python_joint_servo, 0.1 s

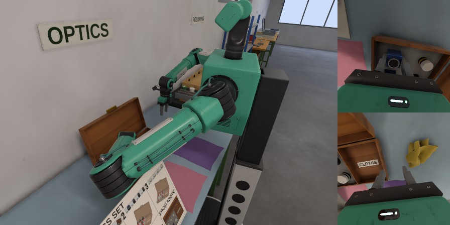R joints 80 57 -106 127 -111 74 -97, 422 -238 174, 1 0 -100, -15 -99 0, 50. L joints 58 51 -97 114 -122 70 -29, 436 231 53, 0 0 -100, 99 -15 0, 39. Torso joints 777. Base. Camera 46 898 829, 25 -84 -48, -95 -32 6
right.servo_j([1.395, 0.991, -1.854, 2.221, -1.931, 1.289, -1.691])
right.gripper.move(0.050)
left.servo_j([1.020, 0.894, -1.691, 1.985, -2.134, 1.228, -0.507])
left.gripper.move(0.039)
torso.move(0.777)
base.move(0.000, 0.000, 0.000)

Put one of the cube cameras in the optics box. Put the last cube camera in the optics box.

left.servo_j([1.010, 0.889, -1.694, 1.973, -2.144, 1.218, -0.507])
left.gripper.move(0.029)
